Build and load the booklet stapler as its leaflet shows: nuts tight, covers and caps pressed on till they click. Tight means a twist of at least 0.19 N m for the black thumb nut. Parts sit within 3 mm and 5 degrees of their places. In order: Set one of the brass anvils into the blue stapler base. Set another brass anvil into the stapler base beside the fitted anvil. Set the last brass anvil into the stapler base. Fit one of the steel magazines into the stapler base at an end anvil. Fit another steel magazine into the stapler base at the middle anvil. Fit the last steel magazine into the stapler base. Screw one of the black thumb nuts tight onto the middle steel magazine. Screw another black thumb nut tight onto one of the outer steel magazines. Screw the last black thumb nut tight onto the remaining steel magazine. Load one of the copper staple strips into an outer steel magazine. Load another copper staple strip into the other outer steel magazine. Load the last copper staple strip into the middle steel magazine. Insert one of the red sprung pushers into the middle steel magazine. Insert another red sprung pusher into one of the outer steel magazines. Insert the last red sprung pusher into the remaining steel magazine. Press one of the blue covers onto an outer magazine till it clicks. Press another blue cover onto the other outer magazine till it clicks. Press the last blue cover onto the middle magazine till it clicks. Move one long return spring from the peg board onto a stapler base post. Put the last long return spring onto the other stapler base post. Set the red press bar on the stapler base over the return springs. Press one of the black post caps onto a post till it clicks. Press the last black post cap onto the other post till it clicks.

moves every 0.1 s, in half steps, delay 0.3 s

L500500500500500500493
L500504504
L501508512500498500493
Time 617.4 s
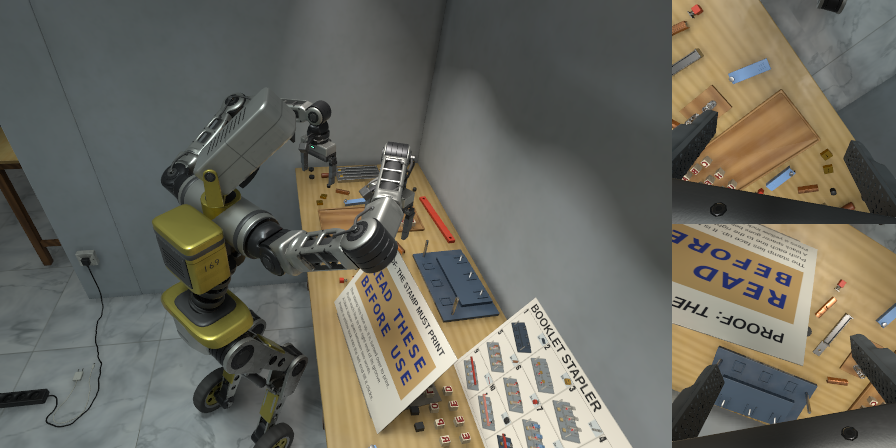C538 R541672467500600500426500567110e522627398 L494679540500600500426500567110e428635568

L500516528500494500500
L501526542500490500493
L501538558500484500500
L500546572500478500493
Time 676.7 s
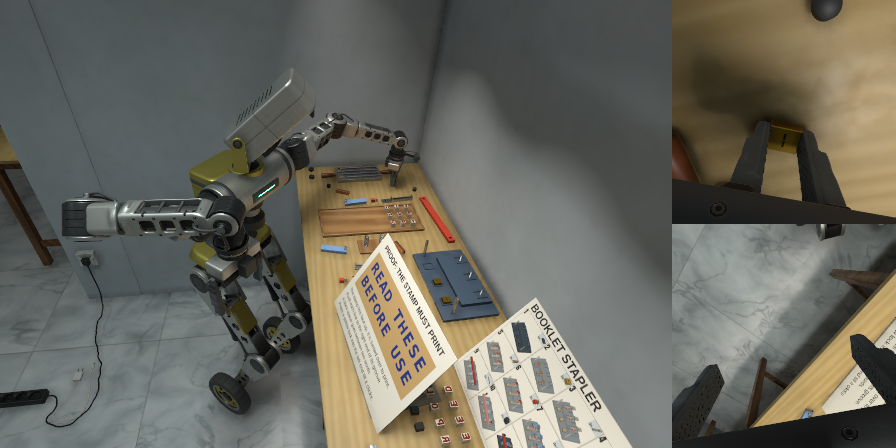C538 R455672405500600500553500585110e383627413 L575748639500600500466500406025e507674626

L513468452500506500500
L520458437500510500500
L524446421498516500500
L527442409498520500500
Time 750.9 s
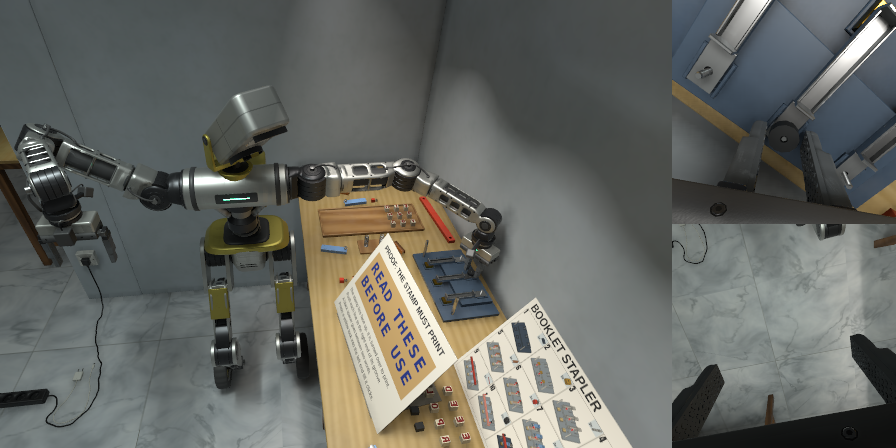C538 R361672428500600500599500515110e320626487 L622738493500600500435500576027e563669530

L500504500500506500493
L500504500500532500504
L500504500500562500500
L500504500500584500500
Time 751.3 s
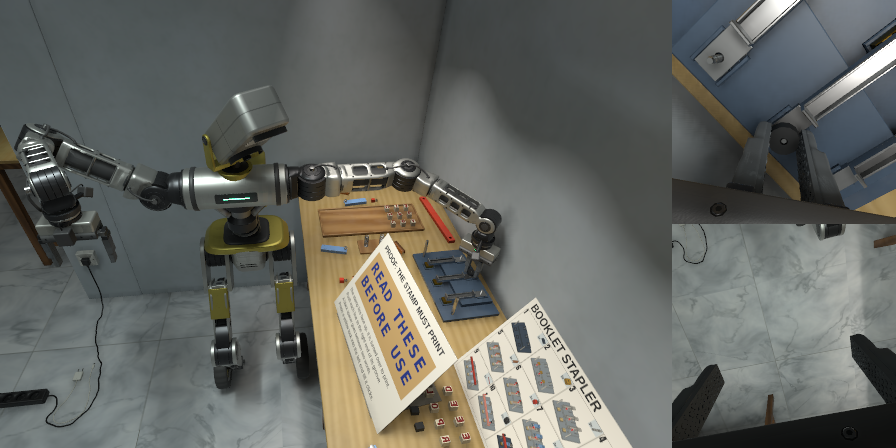C538 R361672428500600500599500515110e320626487 L622739492500600500426500567023e563669530

L500504500500596500500
L500504500500602500500
L500504500500602500500
L500504500500592500500
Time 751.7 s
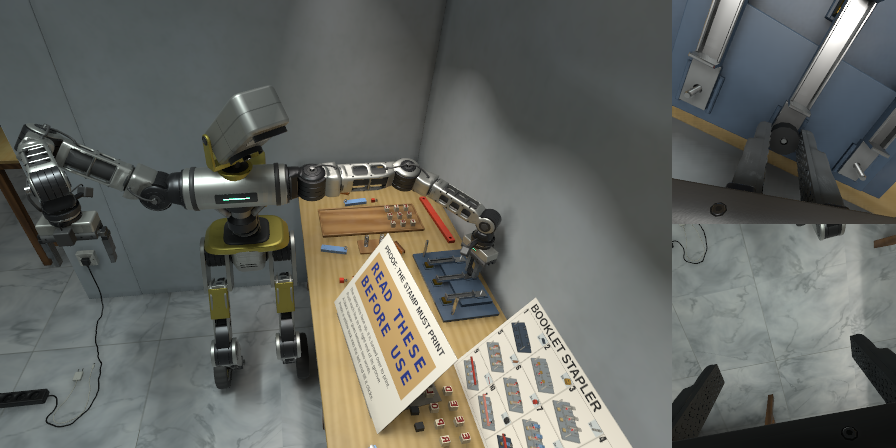C538 R361672428500600500599500515110e320626487 L622739493500600500466500594023e563669530

L500504500500576500510
L500504500500546500508
L500504500500518500500
L500500500
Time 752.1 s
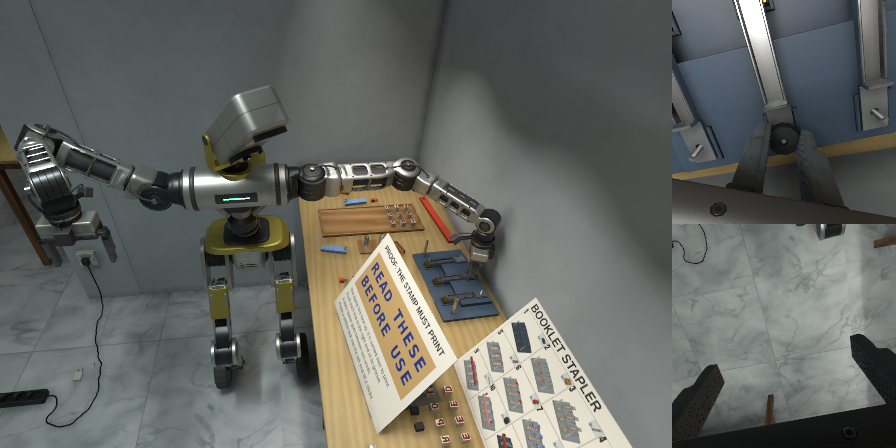C538 R361672428500600500599500515110e320626487 L622739493500600500535500594024e563668530

L500498500500496500500
L501492499500470500500
L500486500500440500500
L500484500500416500500
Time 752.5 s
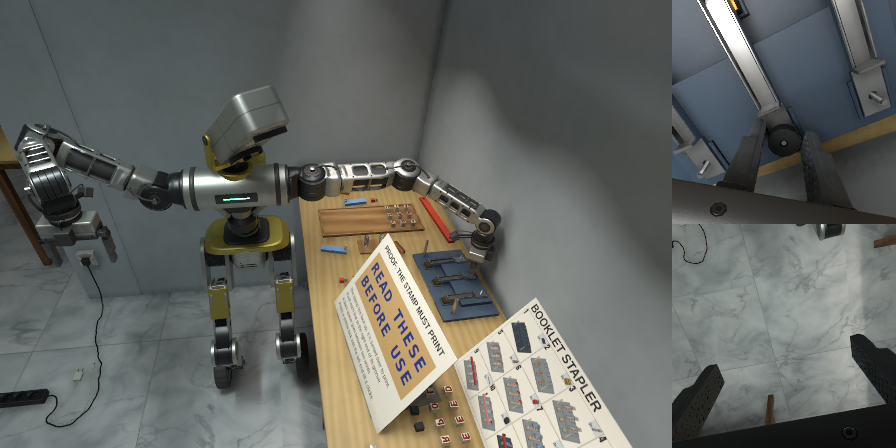C538 R361672428500600500599500515110e320626487 L622739493500600500547500588031e563668530

L500490500500404500500e502504504
L500500500500400500500e501506501
L501506501500402500500
L500512500500412500500
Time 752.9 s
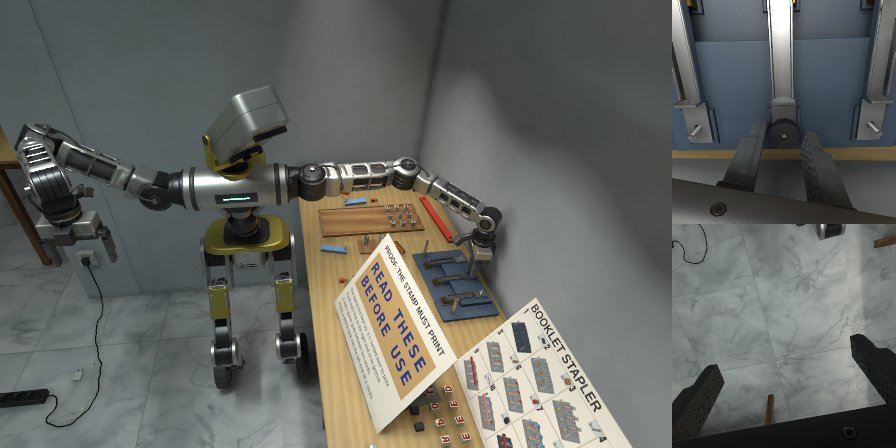C538 R361672428500600500599500515110e320626487 L623737492500600500499500600031e563668531

L500516500500426500493
L500512500500458500500
L500504500500486500500
L500502500500498500493
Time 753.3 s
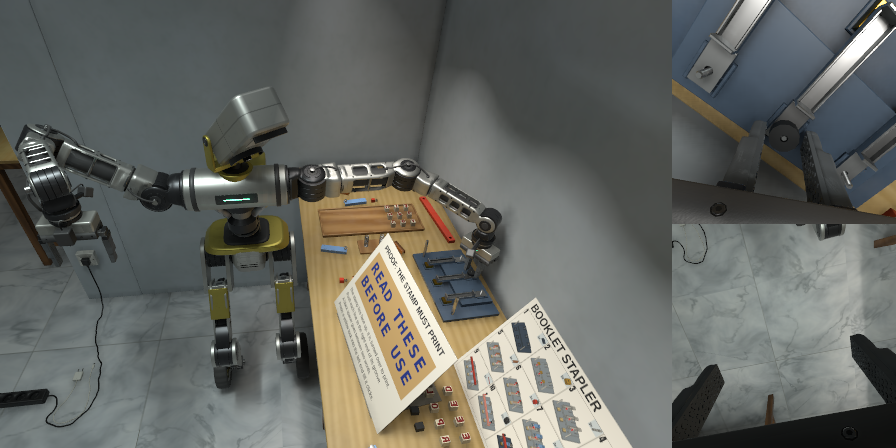C538 R361672428500600500599500515110e320627487 L622738493500600500435500576031e563669531

hold
hold
L500502500500506500500
L500502500500532500500
L500502500500562500500
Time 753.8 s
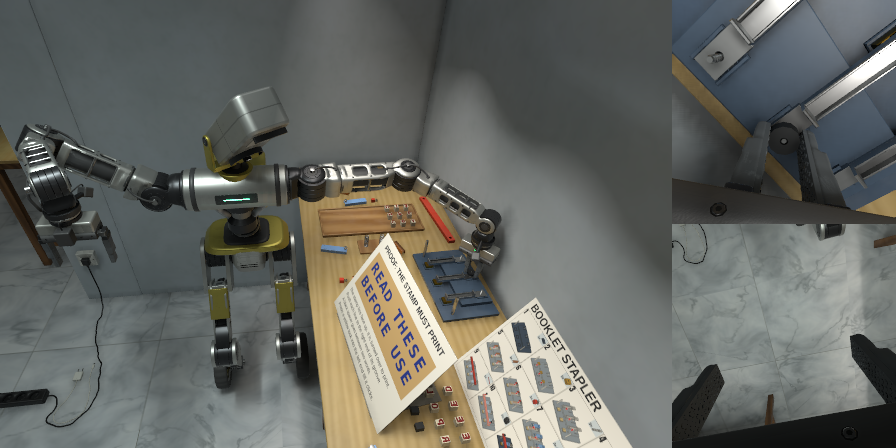C538 R361672428500600500599500515110e320627487 L623739493501600500425500567025e563669530

L500502500500584500500
L500504500500598500500
L500504500500602500500
L500504500501602501500
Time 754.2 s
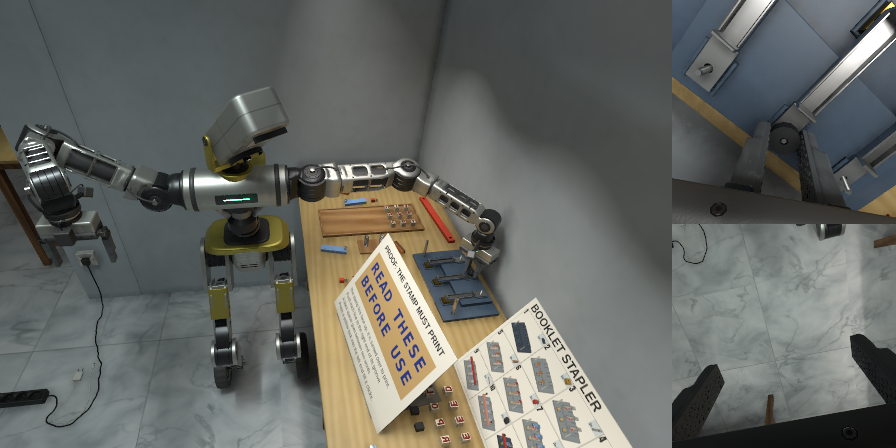C538 R361672428500600500599500515110e320627487 L623739493501600500443500582025e563669530

L500504500501592501500
L500502500500576500500
L500502500500544500500
L500502500500516500500
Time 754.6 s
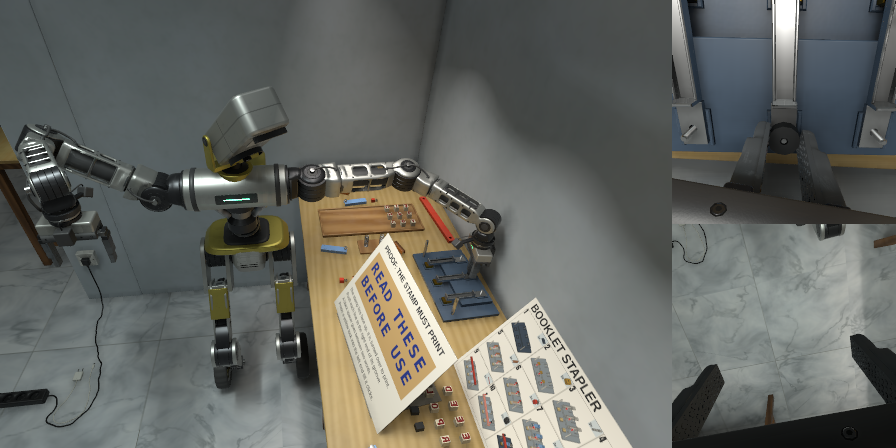C538 R361672428500600500599500515110e320627487 L623739493500600500513500599025e563669530

hold
hold
L500502500500500500510
L500502500500500500506
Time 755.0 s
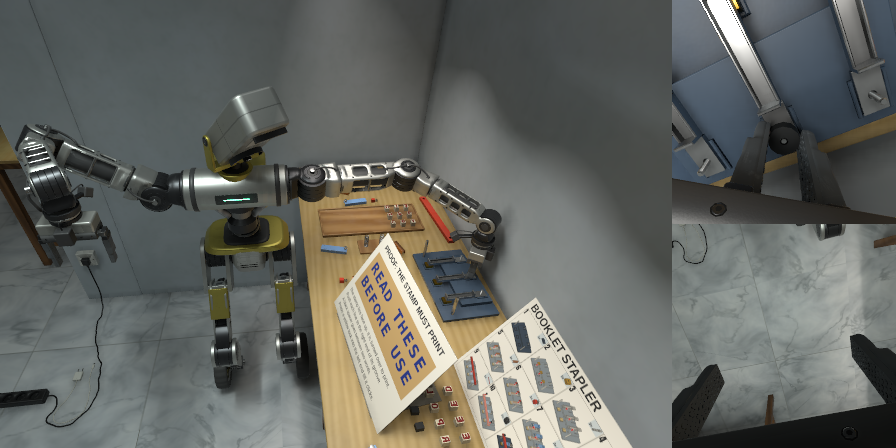C538 R361672428500600500599500515110e320627487 L623739493500600500547500588025e563668530

L500500500500496500500
L500492500500470500500
L500486500500440500500
L500486500500418500500
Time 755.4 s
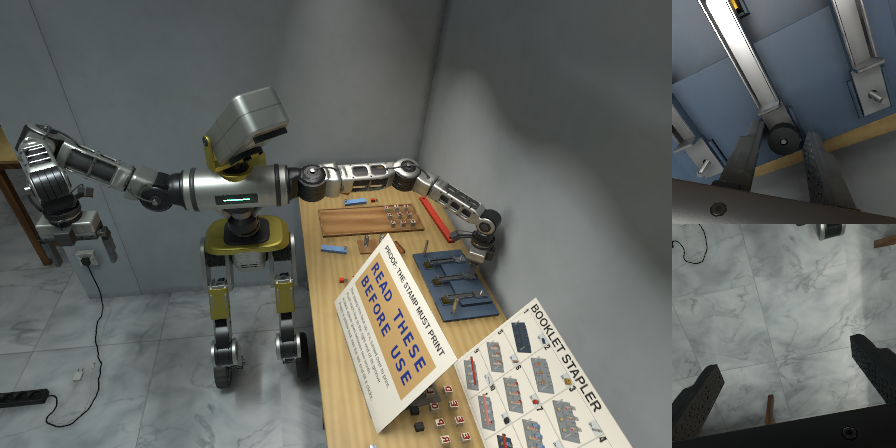C538 R361672428500600500599500515110e320627487 L623739493500600500547500588033e563668530

L500490500500404500500
L500498500500400500500
L500506500500402500500
L500514500500410500500
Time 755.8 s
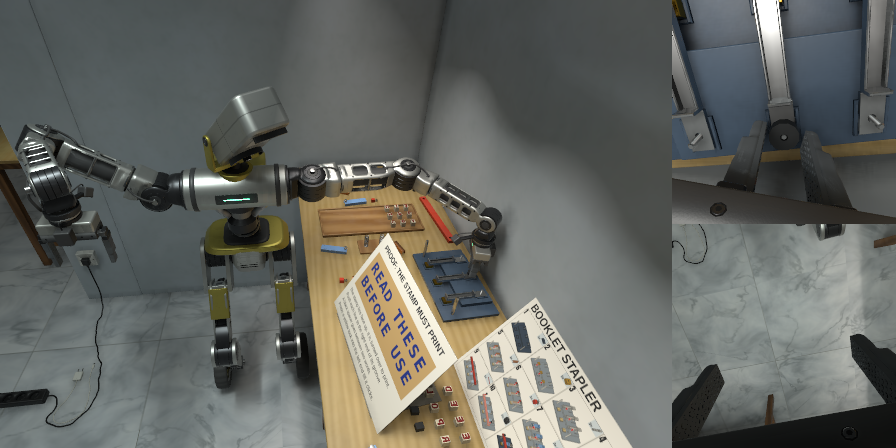C538 R361672428500600500599500515110e320627487 L623737493500600500509500600031e563668531

L500516500500426500493
L500510500500458500500
L500504500500486500493
hold
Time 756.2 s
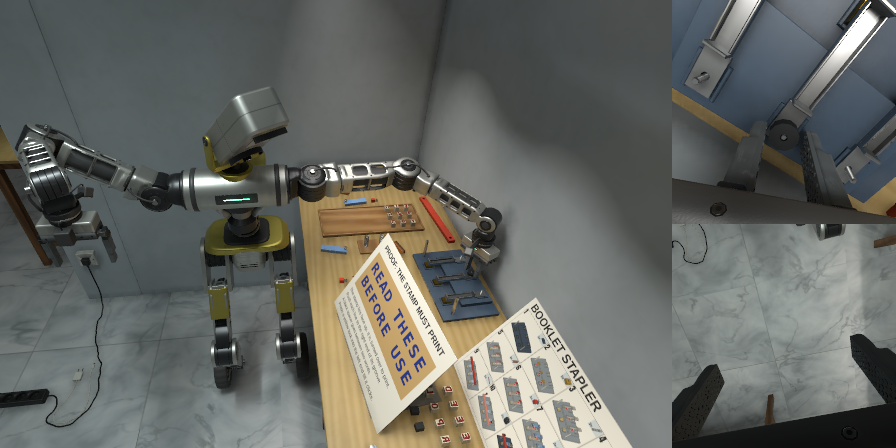C538 R361672428500600500599500515110e320627487 L623738493500600500440500580031e563668530

L500504500500506500500
L500504500500532500500
L500504500500562500500
L500504500500584500500
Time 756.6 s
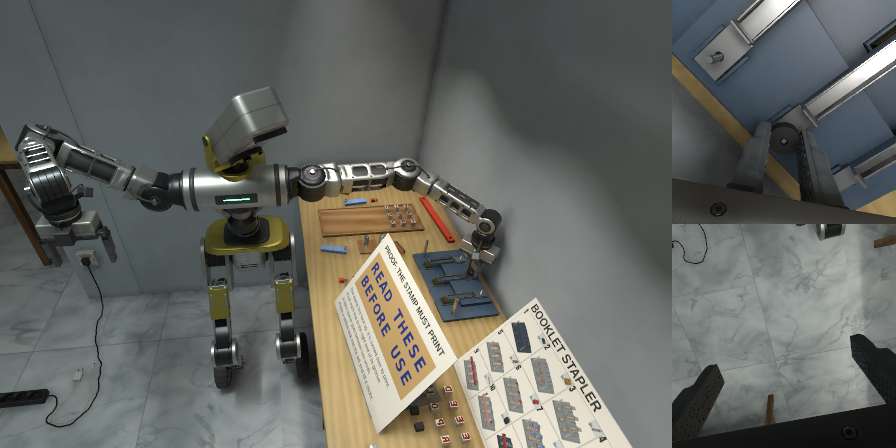C538 R361672428500600500599500515110e320627487 L623739493500600500425500567023e563668530

L500504500500598500500
L500504500500602500500
L500504500500602500500
L500504500500592500500
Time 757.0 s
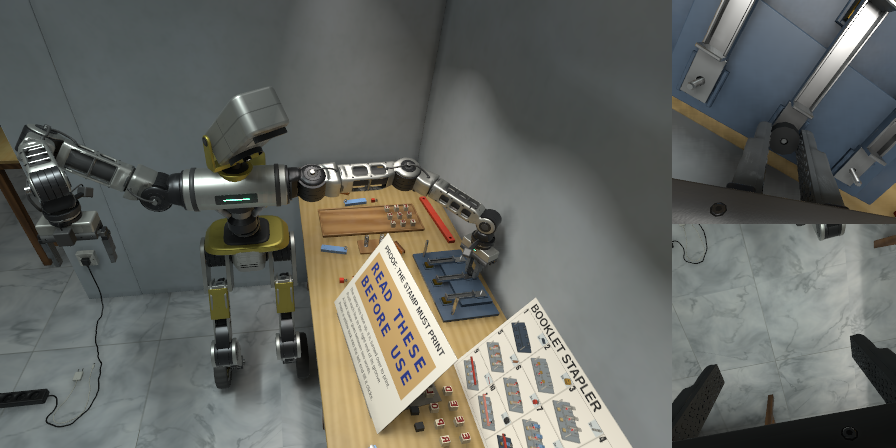C538 R361672428500600500599500515110e320627487 L623739493500600500457500590023e563668530

L500504500500576500510
L500504500500546500508
L500500500500512500500
L500490500500472500500
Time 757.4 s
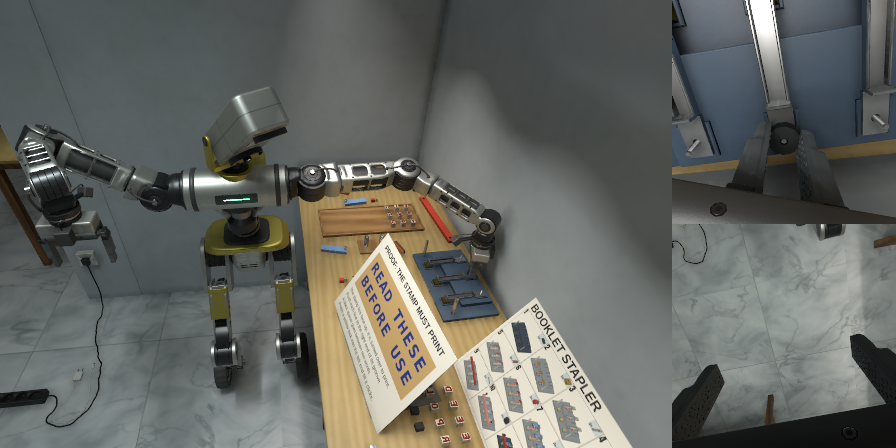C538 R361672428500600500599500515110e320627487 L623739493500600500528500596023e563668530

L500484500500440500500
L500486500500418500500e500502506
L500490500500406500500e500504506
L500498500500400500500e500502503
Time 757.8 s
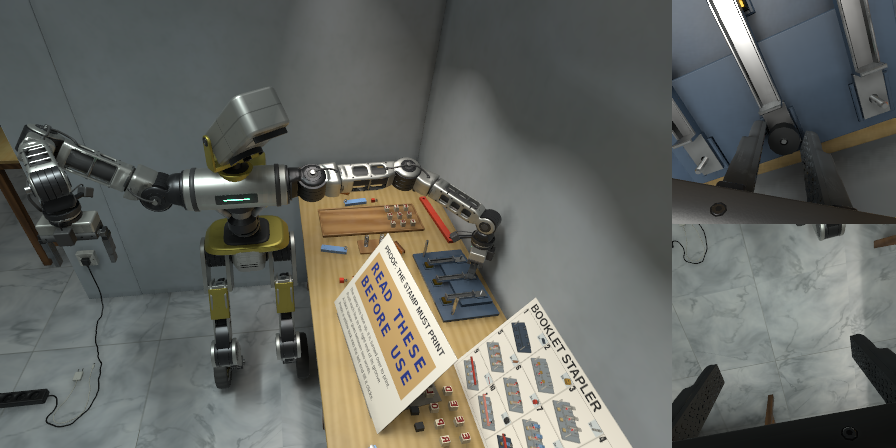C538 R361672428500600500599500515110e320627487 L623739493500600500538500592031e563668530

L500508500500400500500
L500514500500410500500
L500516500500428500493
L500510500500458500500
